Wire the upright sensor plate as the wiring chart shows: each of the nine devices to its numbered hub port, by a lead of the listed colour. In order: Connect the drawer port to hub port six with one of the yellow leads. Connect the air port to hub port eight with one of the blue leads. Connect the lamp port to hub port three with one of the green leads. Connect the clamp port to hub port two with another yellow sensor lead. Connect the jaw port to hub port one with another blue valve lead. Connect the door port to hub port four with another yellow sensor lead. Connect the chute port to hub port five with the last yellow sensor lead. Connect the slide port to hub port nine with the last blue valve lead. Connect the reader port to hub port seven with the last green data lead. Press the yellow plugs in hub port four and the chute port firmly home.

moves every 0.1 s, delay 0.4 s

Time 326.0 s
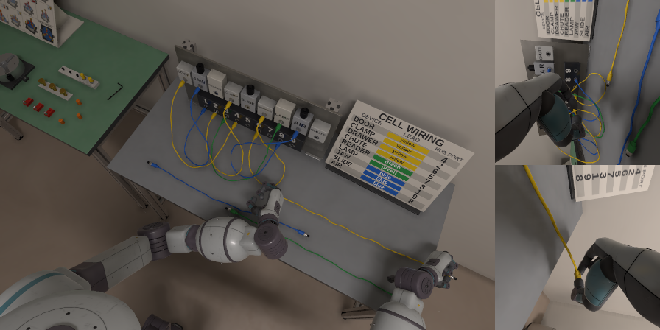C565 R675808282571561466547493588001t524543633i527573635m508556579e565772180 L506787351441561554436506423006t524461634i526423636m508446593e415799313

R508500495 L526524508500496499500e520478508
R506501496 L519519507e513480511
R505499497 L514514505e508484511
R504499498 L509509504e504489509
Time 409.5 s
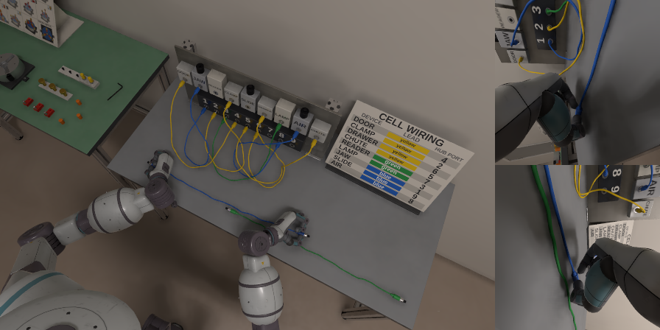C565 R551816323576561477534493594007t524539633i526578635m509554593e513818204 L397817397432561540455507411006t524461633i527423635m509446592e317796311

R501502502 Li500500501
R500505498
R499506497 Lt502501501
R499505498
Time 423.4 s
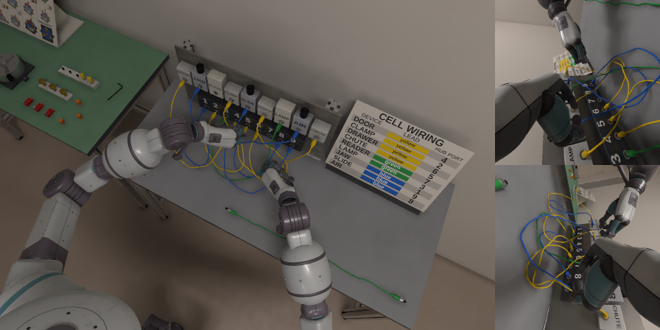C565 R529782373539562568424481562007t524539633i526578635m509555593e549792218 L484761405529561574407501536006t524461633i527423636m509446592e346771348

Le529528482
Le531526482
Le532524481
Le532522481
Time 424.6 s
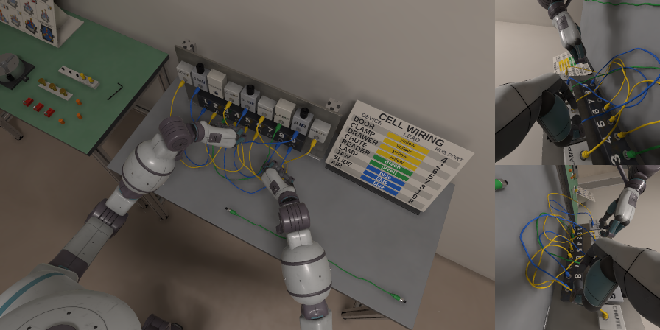C565 R531782371541562567425481564006t524540633i526578636m509555593e549792216 L483762404527561575406501533006t524461633i527423636m509446592e370796331

R537508462498517499500 L499514477500484500500
R537508461498517499500 L499514477501483500500
R537507460498517499500 L500514476501483500500
R537507460498518499500 L501513475501484499500e511512480
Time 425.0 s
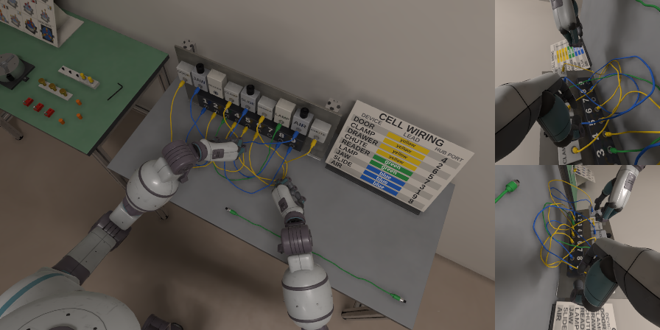C565 R544783351554563556441482578006t524540633i526578636m509555593e547796199 L480767393510561579401502511006t524461633i527423636m509446592e374805320

R536507461498518499500 L502514477501484500500e505506490
R536508462498518499500e485509478 L501515478500484500500e502502497
R537507462498518499500e486508480 L501515479500484500500e503500499
R537508461498518499500e487507482 L502514478500484499500e505499501
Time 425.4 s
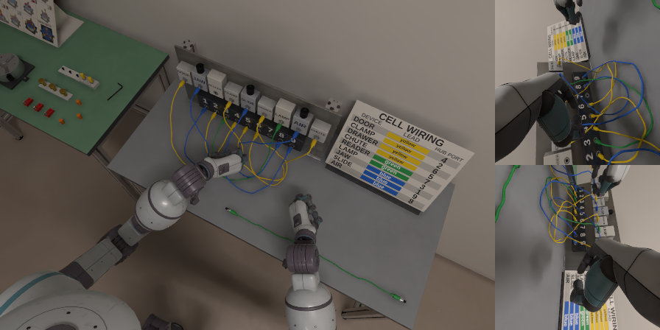C565 R558786336565563542458484589006t524540633i526578636m509555593e545797189 L479772385494560579400502491006t524461633i527423636m509446592e378810312

R537507460498518499500e488505483 L502514478501484499500e508499501
R537508460497518499500e488505485 L502514478501484500500e513502493
R537507461497518499500 L502515478500484500500e519506485
R537507461498517499500 L502515478500484500500
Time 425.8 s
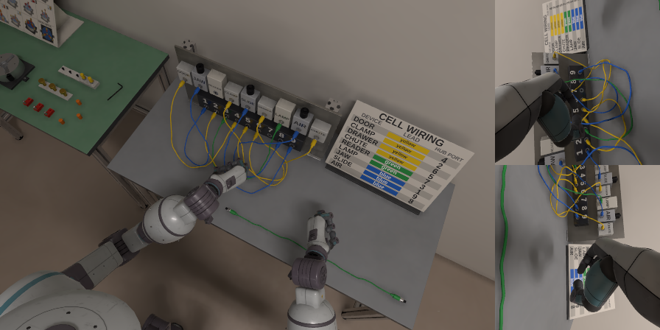C565 R574789319573564523481486597006t524540633i526578636m509555593e540800179 L479778376477560576405503469006t524461633i527423636m509446592e380812310

R537509461498517499500 L502517477500484500500
R537509461498516499500 L502516477500484500500
R537509463498516499500 L503518478500485500500
R538512464498515499500 L503519478500485500500e522509470
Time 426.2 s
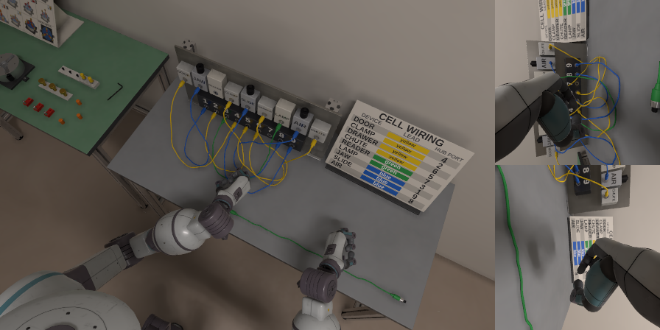C565 R589792302577564503505489599006t524540633i526578636m509555593e536801171 L479784366461560569415505448006t524461633i527423636m509446592e384813307

R539515466498515499500 L504522478500484500500
R538518469498513499500 L505523479500484500500
R535519474498512499500 L506524482501486500500
R529519480499509499500 L505523486501490500500e507500493
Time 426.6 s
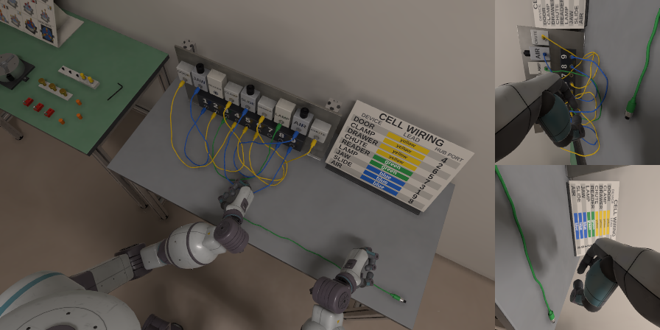C565 R607796283576563482530491595006t524540633i526578636m509555593e532802165 L479792355445561558431506428006t524461633i527423636m509446592e395817294

R524516485499506499500 L504522490500494500500e502500498
R518513489 L503517495e500501497
R513510492500501500500 L503513496e500502495
R508506496 L502507498
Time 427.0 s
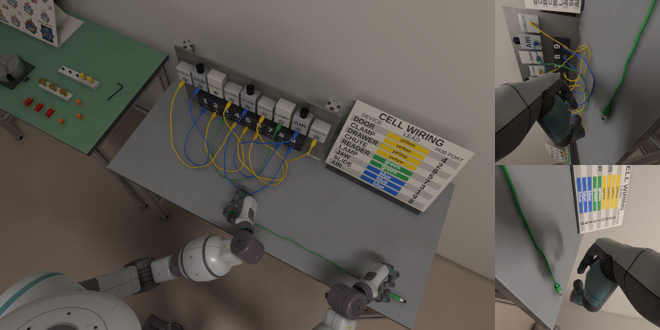C565 R620802272572562469544493589006t524540633i526578636m509555593e530803164 L480801347436561547445507417006t524461633i527423636m509446592e401818287

hold
R500500500
hold
L500500500500499500500
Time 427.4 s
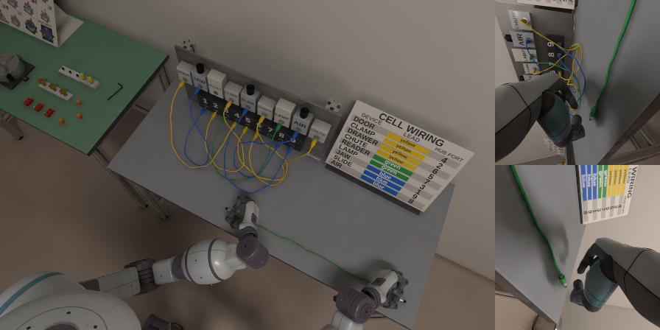C565 R627808267571562466548493588006t524540633i526578636m509555593e530803163 L482808345434561545448507415006t524461633i527423636m509446592e401819285

hold
hold
R500501501
hold
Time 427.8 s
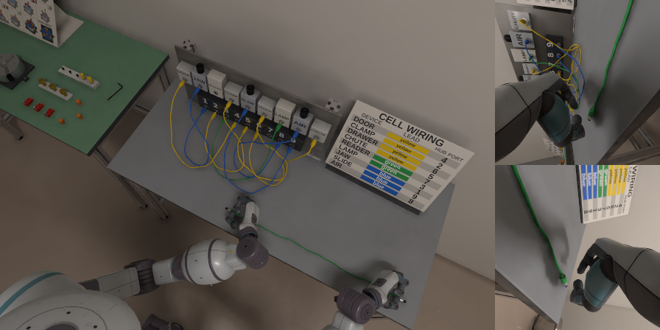C565 R627808267571562466547493588006t524540633i526578636m509555593e529803163 L482808345434561545448507415006t524461633i527423636m509446592e401819285

hold
hold
R503509499 L497509502
R505517497 L494517504
